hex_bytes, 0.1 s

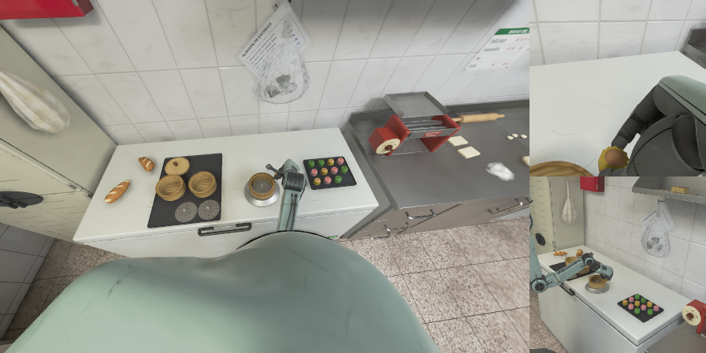R 69 726 508, -38 89 26, 56 0 83, 12, tips 20 35 149, 20 79 150, 8 53 81, -13 50 72. Base. Head 26 56. Camera 847, 0 83 56, 100 0 0

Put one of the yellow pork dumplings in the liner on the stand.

8E67358728138037E2FFF800800800800800800800800800800800800800800800800800
